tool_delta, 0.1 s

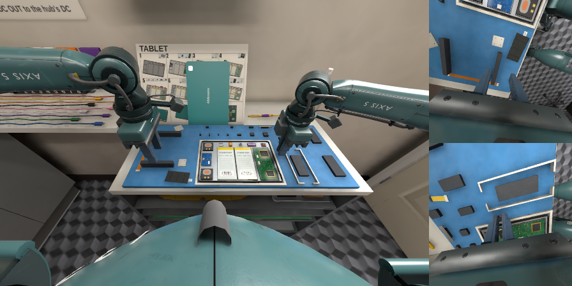R 219 351 309, 1 100 0, -3 0 -100, 9. L -162 296 255, 0 100 0, 1 0 -100, 39. Base. Head 0 46. Camera 389, 0 72 70, 100 0 0

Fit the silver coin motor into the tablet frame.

R476496482500500518491 L500500500 B500500500
